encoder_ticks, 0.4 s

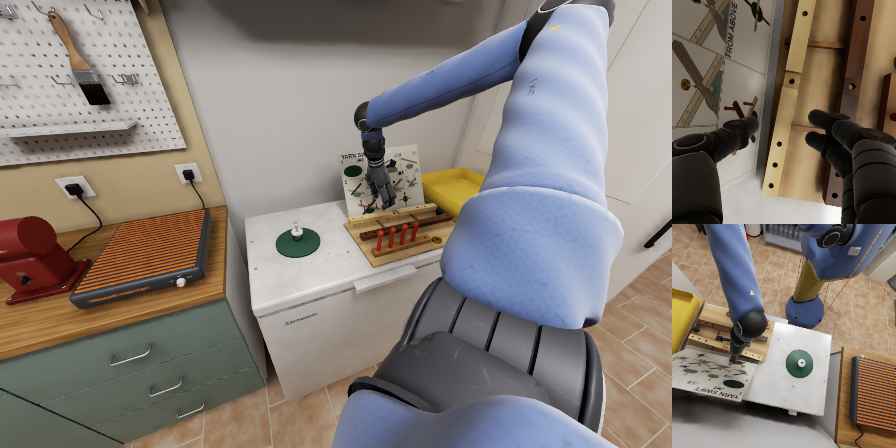R joints -9 121 -13 104 -69 9 -48, 524 -833 117, -6 -29 -95, -91 41 -6, 60, tips 0 -43 177, 15 39 178, -15 39 178. Torso joints 606. Base. Head -49 35. Camera 112 -75 588, 54 -61 -58, -75 -66 0
1943,3430,1905,3234,1260,2152,1501,60,0,-43,177,15,39,178,-15,39,178,606,0,0,2048,1495,2447

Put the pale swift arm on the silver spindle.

1871,3450,1905,3183,1265,2195,1546,46,0,-35,177,15,33,178,-15,33,178,605,0,0,2048,1496,2447
